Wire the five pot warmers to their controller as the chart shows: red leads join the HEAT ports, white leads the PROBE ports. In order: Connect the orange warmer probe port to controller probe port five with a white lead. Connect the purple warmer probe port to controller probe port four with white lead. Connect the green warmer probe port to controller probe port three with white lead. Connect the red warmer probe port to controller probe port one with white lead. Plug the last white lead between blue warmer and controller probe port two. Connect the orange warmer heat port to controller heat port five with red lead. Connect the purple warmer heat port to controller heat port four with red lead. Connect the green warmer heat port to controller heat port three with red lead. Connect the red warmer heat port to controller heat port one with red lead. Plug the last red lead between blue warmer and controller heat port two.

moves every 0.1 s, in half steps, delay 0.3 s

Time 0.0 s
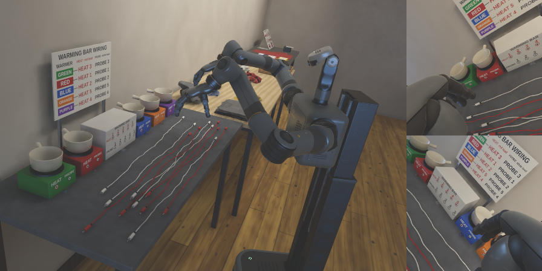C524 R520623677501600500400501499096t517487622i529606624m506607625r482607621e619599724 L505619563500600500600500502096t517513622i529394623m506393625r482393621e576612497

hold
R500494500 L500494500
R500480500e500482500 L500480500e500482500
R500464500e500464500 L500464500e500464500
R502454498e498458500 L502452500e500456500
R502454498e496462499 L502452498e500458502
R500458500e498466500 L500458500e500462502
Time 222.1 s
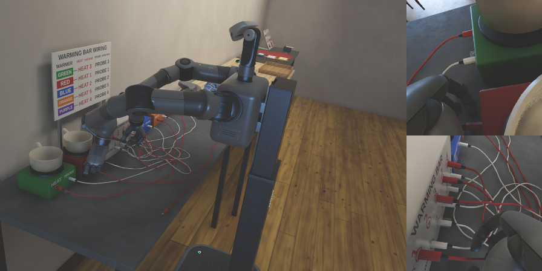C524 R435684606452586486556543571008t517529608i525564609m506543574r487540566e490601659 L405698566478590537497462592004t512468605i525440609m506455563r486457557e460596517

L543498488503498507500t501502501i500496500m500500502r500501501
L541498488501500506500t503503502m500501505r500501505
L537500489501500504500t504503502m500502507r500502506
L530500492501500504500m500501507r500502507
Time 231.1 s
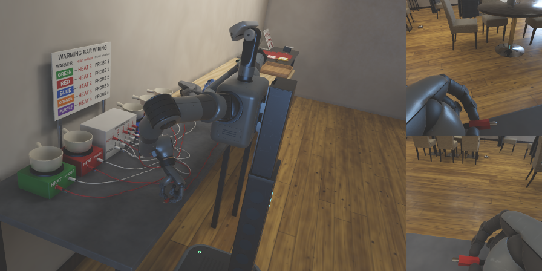C524 R560694734519586548585511448001t516533608i525555610m506544565r487542558e583587717 L493694519477585453404488527000t516467607i525444609m506455566r487458558e481593491

hold
hold
hold
R489490494t502507497i500493496m500500501r500500501 L495492513t502494498i500506497r500500501
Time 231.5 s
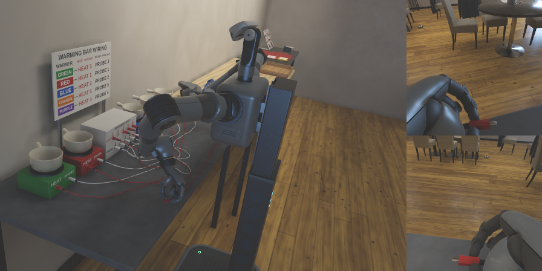C524 R560694734519586548585511448001t516533608i525555610m506544565r487542558e583587717 L493694519477585453404488527000t516467607i525444609m506455566r487458558e481593491

R477480485500498500500t502511495i499490494 L490484527t502490496i499510495
R466472479500488500500t502512494i499489493m500500499r500500499 L484476540500508500500t502489495i499511494m500500499r500500499
R459468473498476498500t503513494i499489493 L479470551500516498500t502488495
R453466470498470498500m500500498r500501498 L475466562500524498500t503488495m500500498r500499498
R450468467496466497500t504512495 L471464570500530498500e447496561
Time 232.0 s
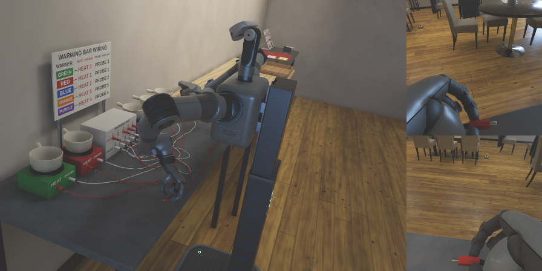C524 R557691731518586549586511449000t516533607i525554609m506544566r487542559e583586717 L492692523476585453404488527000t516466607i525445609m506455566r487458559e478593493

R448472467496464497500 L470466576501534496500
R447478469498466500500 L470470578501536496500
R446482466498466500500 L467476579500534498500
R446484464498464498500 L467482581500534498500
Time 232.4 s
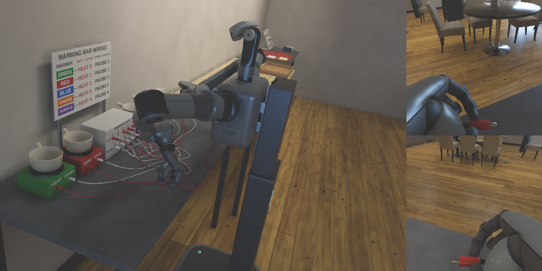C524 R546683725507587550595509471000t515534607i525554609m506545564r486543557e580586718 L485684537469586459412490546000t515466607i525445609m506455564r486457557e467593506

R444488464496464497500e448500506 L467488583500536498500
R442492466496466499500 L467492583502534498500
R442494466498466500500 L465492583503534496500
R444498464498466498500 L465492581501536496500e484494576
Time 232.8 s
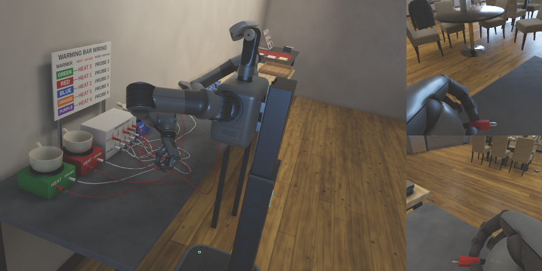C524 R534680717495587548600507498000t515534607i525554609m506544564r486543557e571586720 L478679556462587469427492567000t515466607i525445609m506455564r486457557e458594523

R442498464496464499500 L467494581500536498500
R444498464496464499500 L467494581502534498500t505486493i499513491e495482575
R444498464496464499500 L467492581502534498500t504487494i499512492r500500499e501470574
R442498466498464500500 L465492581502536498500t505485493i499514491e505476566
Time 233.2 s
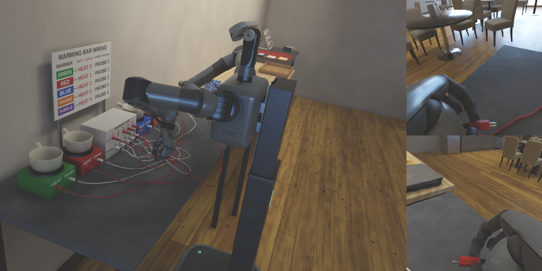C524 R518679708482589542596507527000t515534607i525554609m506544564r486543557e558586720 L469677577457588482450493586000t515466607i525445609m506455564r486457557e455593540

R441498468498466500500 L463494580502536498500
R441498468496466497500 L459498579502534498500
R441500468496464497500 L452504574500534498500t505483491i499516489
R441506471498464500500 L446510564501534496500t506481489i499518487
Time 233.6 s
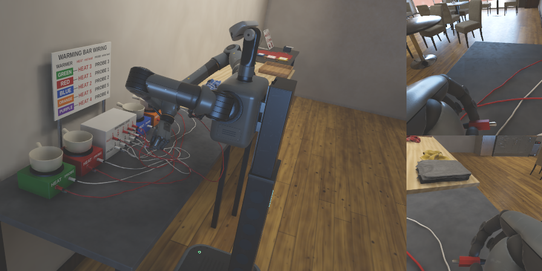C524 R507678702473590535587506549000t515534607i525554609m506544564r486543557e547587719 L462676593455589493471493595000t515466607i525445609m506455564r486457556e455589555

R439512479498466500500 L442516552502530498500t506478488i498520485
R440518486496468499500 L443520539502524498500t507477486i499522483
R448524495498478500500t505515493i499486491 L450522526
R459526502500490502500t506517491i499484489 L460522518502504500500
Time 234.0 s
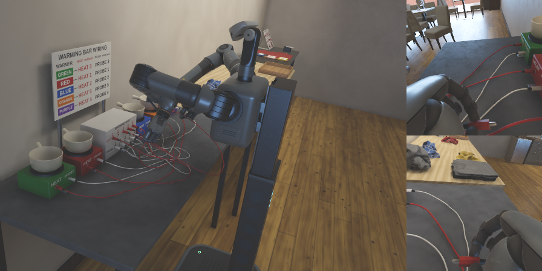C524 R492680695466591524569506572000t515534607i525554609m506544564r486543557e537588716 L449678610458590505498493600000t515465607i525445609m506455564r486457556e457590563

R468522506t506519490i499482488 L467518512
R480516506t507521488i499480485 L476512505t507479488i499520485
R491510502t506518491i499484489m500501499r500500499 L489504502t507480488
R498502502500500500500t505513494i499488492m500501498r500501499 Lt506484491i499516488m500499498
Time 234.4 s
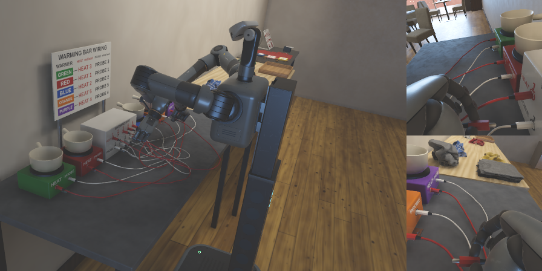C524 R482685694464591519561507579000t515534607i525554609m506544564r486543557e532591715 L441682615459591508504493600000t515465607i525445609m506455564r486457556e457593566

Rt505512495i499489493 Lt506488494i499512492r500499499
Rt505512494 L500500500t505489495i499511493
Rm500500501r500499501 L496500501500498500500m500500501
L484498507499492496500r500501501
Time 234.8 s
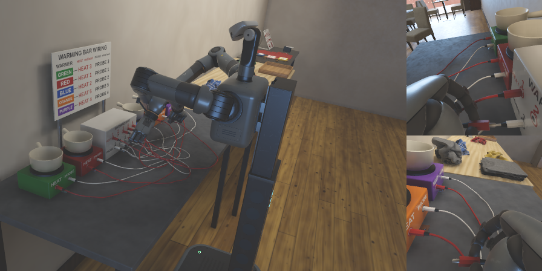C524 R480687695464591519561507579000t515534608i525554609m506545562r486544556e531591714 L438683615458591508504493600000t515465607i525445609m506455562r486457556e457593566

L473496513496488489500
L464496515495486487500
L462496515496486489500
L469496512t505488494i499512492
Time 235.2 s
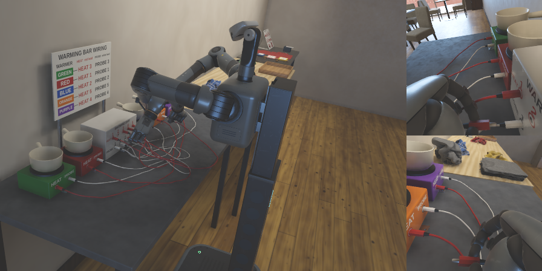C524 R481687695464591519561507579000t516534608i525554609m506545563r486543556e531591714 L435683617462592505498494600000t515465608i525445609m506455563r486457556e457595567

L478498508500498498500t506485492i499514490
L487498503500500500500t505486492
Lt505489495i499511493
hold
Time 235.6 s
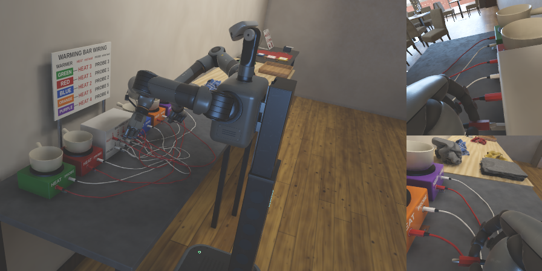C524 R480687695464591519561507579000t516534608i525554609m506546563r486543556e531591714 L429682619467594501491496600000t516465607i525445609m506454563r486457556e458598571

hold
Lt505489494
hold
L500500502
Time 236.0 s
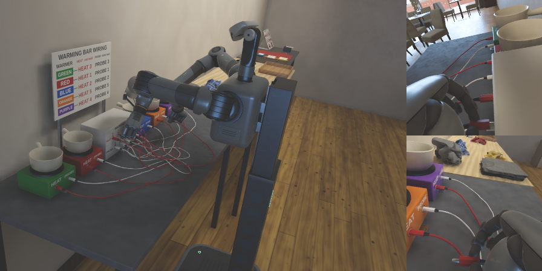C524 R480687695464591519561507579000t516534608i525554609m506546563r486543556e531591714 L428682619467594501491496600000t516465608i525445609m506454563r486457556e458598571

hold
hold
L502500500500504500500
L502500498500510498500
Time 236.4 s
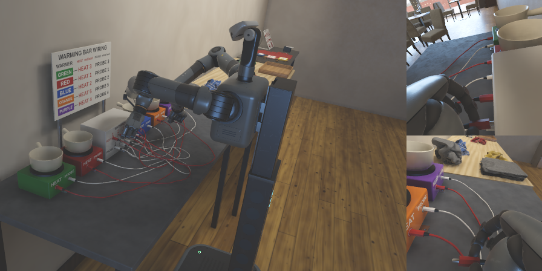C524 R480687695464591519561507579000t516534608i525554609m506546563r486543556e531591714 L428682619466594501491496600000t516466608i525445609m506454563r486457556e458598571

L502500498499512496500
L502500498498510498500
hold
L500500498
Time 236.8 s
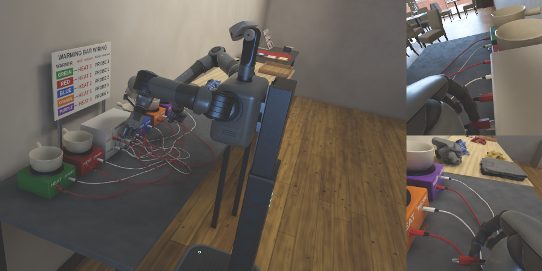C524 R480687695464591519561507579000t516534608i525554609m506546563r486543556e531591714 L428682619468595503496496600000t517466608i525445609m506454563r486457556e458597570

hold
hold
L500498500500504498500
L498498500501506496500
L496498501
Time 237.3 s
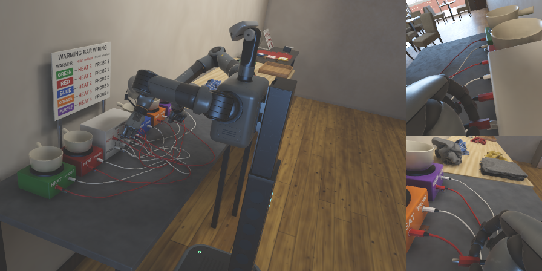C524 R480687695464591519561507579000t516534608i525554609m506546563r486543556e531591714 L428682619468595503499496600000t517466608i525445609m506454563r486457556e457597570

L493500503
L493500503
L493500503
L491500506t504487494i499512492
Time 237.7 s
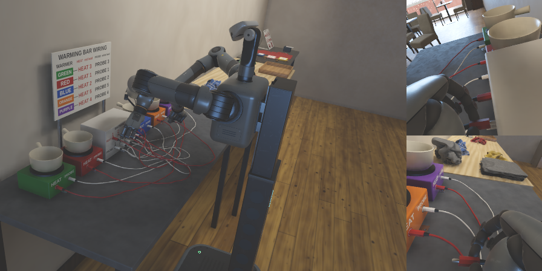C524 R481687695464591519561507579000t516534608i525554609m506546563r486543556e531591714 L428682619470595504502496600000t517466608i525445609m506454563r486457556e457596569

L488500508t504485492i499514490
Lt505483491i499517488
L491500506t506481489i499519486
Lt506479487i499521484
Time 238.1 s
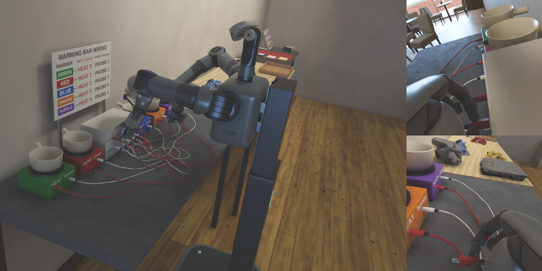C524 R481686695464591519561507579000t516534608i525554609m506546563r486543556e531591714 L427682620470595504502496600000t516465607i525444609m506454563r486457556e458597570

Lt506477486i498522482
hold
L491500506t507477486
L486500509
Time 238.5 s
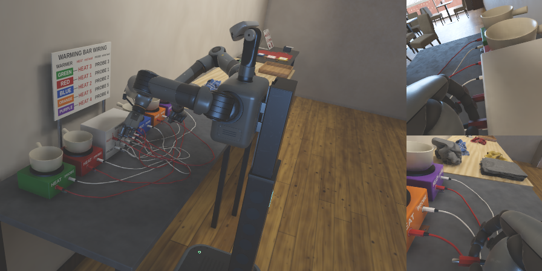C524 R481686695464591519561507579000t516534608i525554609m506546563r486543556e531591714 L426682620470595504502496600000t516465607i525444609m506454563r486457556e458597570

L482500511
R498502502 L479500512
hold
Lt507478486
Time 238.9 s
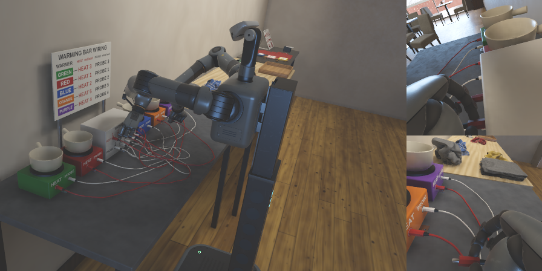C524 R481686694464591519561507579000t516534608i525554609m506546563r486543556e531591714 L426682620470595504501496600000t515464607i525444609m506454563r486457556e458598571

hold
hold
Rt506513494 L493502503
L499504496t505483491i498518488
Lt502494497i500507496
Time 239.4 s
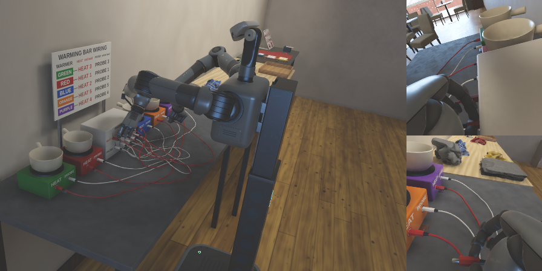C524 R481686694464591519561507579000t516534608i525554609m506546563r486543556e531591714 L425682621470595504501496600000t514463607i525444609m506454563r486457556e458598571

Lt500501500i500499500
Li500499500
Lt500502500i500498500
L498504500t500502500i500498500
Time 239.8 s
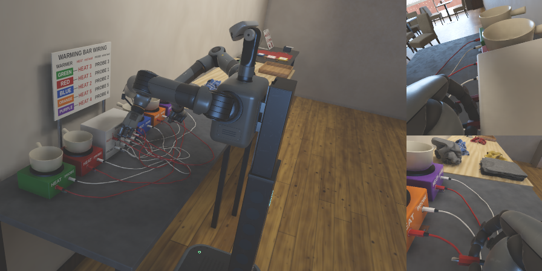C524 R481687695464591519561507579000t517533608i525554610m506546563r486543556e531591714 L425682620470595504502496600000t514464607i525444609m506454563r486457556e457597570

Lt500504500i500497500
hold
R500500500 Lt500504500
Lt501504501
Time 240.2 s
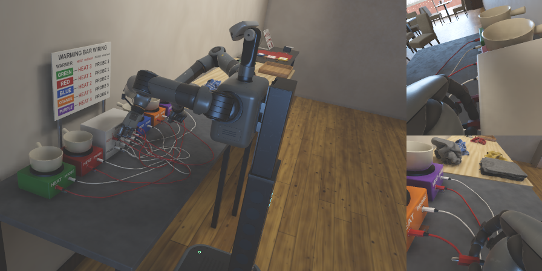C524 R481687695464591519561507579000t517533608i525554610m506546563r486543556e531591714 L425683620470595505502496600001t514465606i525441609m506454563r486457556e457597570

L502502500t501504501
L511502498499500504500
L522502492501500506500t500504501
L535502489502500509500
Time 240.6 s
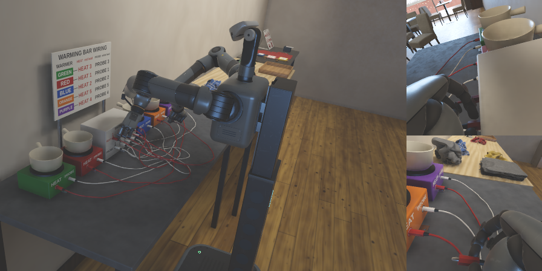C524 R481687695464591519561507579000t517533608i525554610m506546563r486543556e531591714 L425683620470595505502496600003t514467606i525440609m506454563r486457556e457597570

L544502486504500511500t499507501i500496500m500501503r500501502
L542502486502500511500t501504501m500502507r500502506
L537502487502500509500t502500501m500502507r500503507
L531502490503500507500t502498500m500500507r500501506
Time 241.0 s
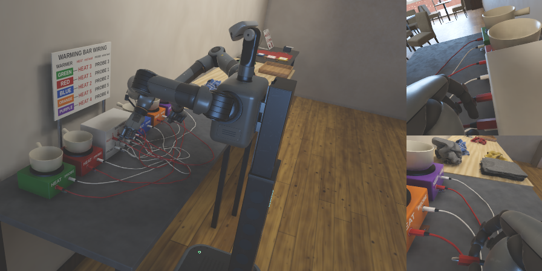C524 R480687695464591519561507579000t517533608i525554610m506546563r486543556e531591714 L430683618465593506503494600007t515471607i525439609m506455563r486457556e457595567

L522502492501500504500m500500505r500500504
L511502496r500500503
Lm500500502r500500502
hold
